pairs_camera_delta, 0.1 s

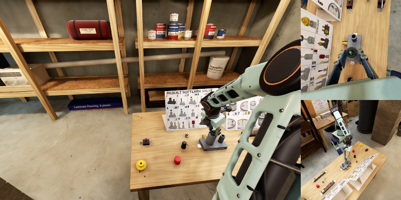R 382 184 714, 40 64 66, 43 51 -75, 36. Base. Camera 697, 0 -83 -56

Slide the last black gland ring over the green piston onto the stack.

position x=+0 y=+5 z=+2 grip=+14 | base forward=+0 left=+0 turn_left=+0.0
